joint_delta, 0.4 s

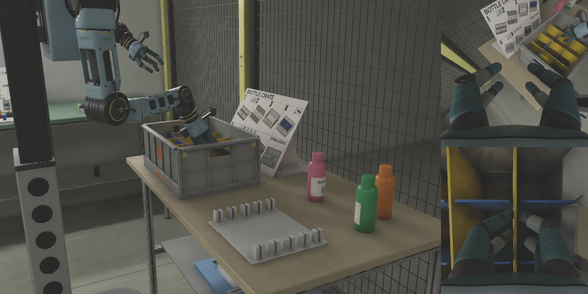R joints -3 -1 -31 94 -18 -69 122, 447 -64 108, 47 -2 -88, 1 -100 3, 0, tips 19 -6 130, 19 7 130, -19 7 130, -19 -7 130. L joints 79 108 -97 107 -41 45 -165, 422 420 364, 54 -54 -64, -70 -71 0, 40, tips 19 28 131, 19 -28 131, -19 -28 131, -19 28 131. Torso joints 852. Base. Camera -138 -1371 525, 42 87 -27, 90 -44 -2

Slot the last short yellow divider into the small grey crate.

R501500502480500520504500t500521488i500468478m500469478r500530480 L500499500499500500501501t500501500i500500500m500500500r500501500 B500500500
